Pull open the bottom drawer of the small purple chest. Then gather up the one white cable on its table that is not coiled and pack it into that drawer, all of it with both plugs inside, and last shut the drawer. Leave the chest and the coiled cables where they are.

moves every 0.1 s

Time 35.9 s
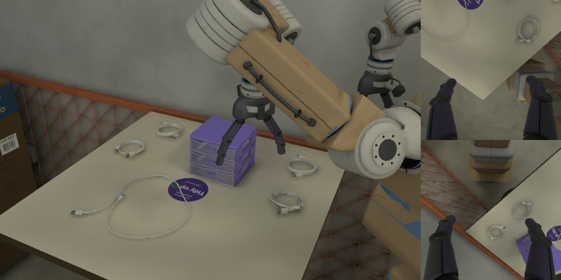C529 R603623492500600500405500469126t500426646i500574647e658543486 L525621452500600500595500531126t500575646i500426647e508536401

R502499499 L501498499
hold
hold
L502499499
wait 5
L501498500t500499500i500501500
L498498501503500501500t500488500i500512500
L493499502506500501500i500512500
L486499504509500501500t500489500i500511500
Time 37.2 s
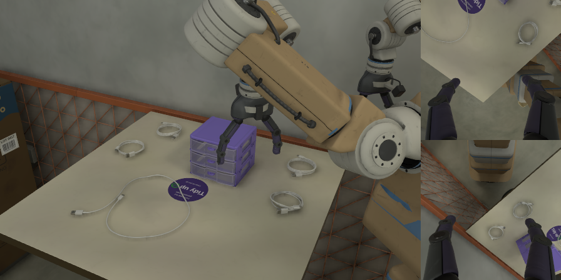C529 R603623492500600500405500469126t500426646i500574647e658543486 L523621453500600504595499531113t500565646i500436647e507537399

L479499507513500501500t500493500i500509500
L474499508517499502500t500494500i500504500
L470499509519499502500i500504500e485532465
L469499510520499503500t500499501i500510501e487537466
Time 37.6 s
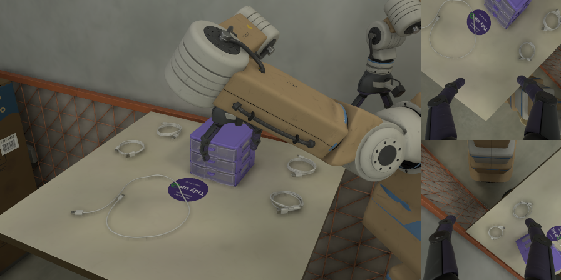C529 R603623492500600500405500469126t500426646i500574647e658543486 L512621457499596527595492531097t500557646i500443647e500548386

L471499510519499503500t500501500i500502500e487543469
L477499508515500502500t500496500i500508500e490541478
L483499505511499502500t500484500i500522499e492538485
L487499506510499502500t500500499i500496499e495533491
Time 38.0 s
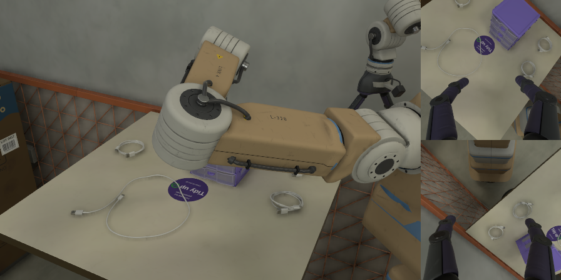C529 R603623492500600500405500469126t500426646i500574647e658543486 L501621462497587549595487529081t500551647i500454647e495567376

L488499506509500502500e502511487
L483499506512500502500e511491475
L476499507516499502500
L472500509518499502500t500501500i500498500
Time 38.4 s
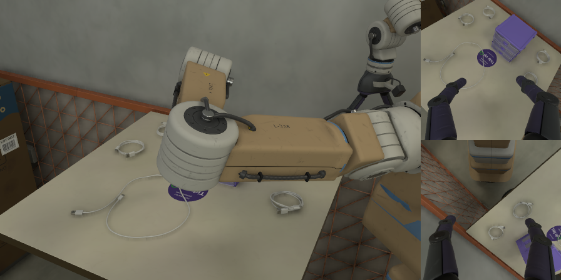C529 R603623492500600500405500469126t500426646i500574647e658543486 L493622466496577563595483527094t500556646i500445646e498567367

L472502512518499502500
L478508517515499502500
L486516523510499502500
L496525530505498502500
